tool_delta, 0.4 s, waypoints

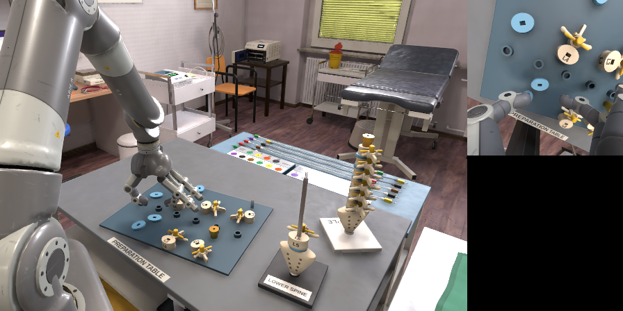R -223 559 824, 3 100 -3, 99 -3 -11, 48, tips 0 -37 158, 30 125 156, 0 34 160, -30 125 157. Base. Camera 1405, 0 43 90, 100 -1 0

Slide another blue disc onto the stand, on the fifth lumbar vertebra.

R503488543501503499501t500499501i500499500m500501500r500500501 B500500500
